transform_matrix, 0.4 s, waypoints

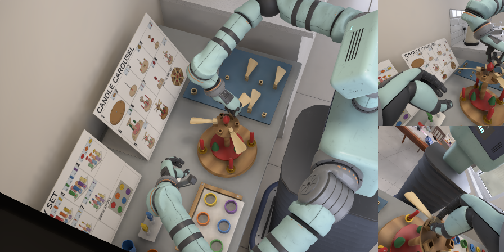R 355 -39 1029, -1 -1 -100, -95 31 0, 1, tips 14 29 104, 14 49 105, 6 38 53. L 424 199 1068, -34 -51 -79, -84 55 1, 16, tips 13 -25 105, 18 -54 105, 3 -53 105. Base. Camera 105 699 2453, 23 -41 -89, -93 -35 -8
right matrix: -0.315 -0.949 -0.007 0.355 -0.949 0.315 -0.006 -0.039 0.008 0.005 -1.000 1.029; gripper: 0.001; thumb: 0.014 0.029 0.104; index: 0.014 0.049 0.105; middle: 0.006 0.038 0.053
left matrix: -0.427 -0.838 -0.339 0.424 -0.664 0.545 -0.512 0.199 0.614 0.006 -0.790 1.068; gripper: 0.016; thumb: 0.013 -0.025 0.105; index: 0.018 -0.054 0.105; middle: 0.003 -0.053 0.105
base: 0.000 0.000 0.000

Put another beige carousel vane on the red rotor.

right matrix: -0.314 -0.949 -0.007 0.355 -0.949 0.314 -0.006 -0.039 0.007 0.005 -1.000 1.021; gripper: 0.000; thumb: 0.015 0.040 0.101; index: 0.015 0.038 0.101
left matrix: -0.427 -0.838 -0.339 0.424 -0.664 0.545 -0.511 0.198 0.613 0.006 -0.790 1.068; gripper: 0.017; index: 0.018 -0.053 0.106
